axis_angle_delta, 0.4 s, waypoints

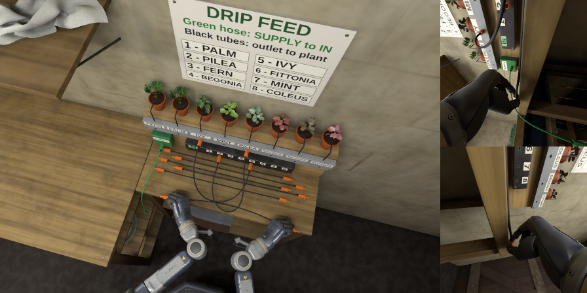R 552 -281 789, 27 -83 -49, 88 1 47, 0, tips 15 36 124, 16 59 126, 6 44 72, -10 40 63, -21 39 57. L 551 205 790, 26 83 -49, -88 0 -47, 0, tips 15 -36 124, 16 -58 126, 6 -44 71, -10 -40 63, -21 -39 56. Base. Camera 345 -47 1985, 36 9 -93, 25 -97 1

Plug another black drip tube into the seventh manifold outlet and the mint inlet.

right position: -0.4 0.1 0.7; rotation: -0.87 0.45 0.19 0.1; gripper: 0.0; thumb: 0.2 1.6 -0.6; index: 0.2 -1.5 -0.6; middle: 0.0 0.0 -0.5; ring: 0.0 0.0 -0.5; little: 0.1 0.0 -0.3
left position: -0.3 0.1 0.6; rotation: -0.93 0.34 -0.14 0.1; gripper: 0.0; thumb: 0.2 -1.5 -0.5; index: 0.3 1.7 -0.6; middle: 0.0 0.0 -0.4; ring: 0.0 0.0 -0.4; little: 0.0 0.0 -0.3
base: 0.0 0.0 0.0
